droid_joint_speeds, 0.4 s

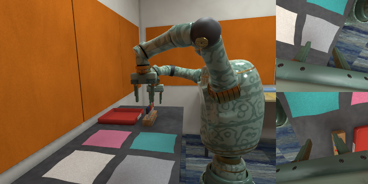R joints 113 41 -92 117 136 -112 23, 440 -153 208, 1 -1 -100, 100 -1 1, 58. L joints -9 138 32 112 161 -92 -23, 431 275 320, -1 -2 -100, -100 0 1, 60. Torso joints 256. Base. Camera 277 1068 493, 22 -96 -17, -97 -22 -5

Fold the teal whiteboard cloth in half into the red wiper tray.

[0.00, 0.01, 0.00, 0.01, 0.00, 0.00, 0.00, 0.47, 0.00, 0.00, 0.00, 0.01, 0.00, 0.00, 0.01, 0.46, 0.000, -0.005, 0.088, -0.080]
